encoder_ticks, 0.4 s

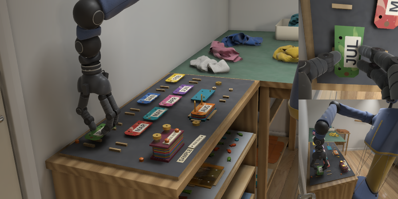R joints 98 -7 -113 79 -69 13 -16, 733 256 68, -2 -1 -100, -98 -21 2, 30, tips 0 -25 176, 15 28 178, -15 28 178. Torso joints 704. Base. Camera -189 1099 617, 60 -72 -36, -78 -62 -6
3165,1968,767,2946,1267,2198,1872,30,0,-25,176,15,28,178,-15,28,178,704,0,0,2048

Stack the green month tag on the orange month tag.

3183,2085,780,3127,1265,2152,1923,15,0,-15,173,15,19,176,-15,19,175,705,0,0,2048
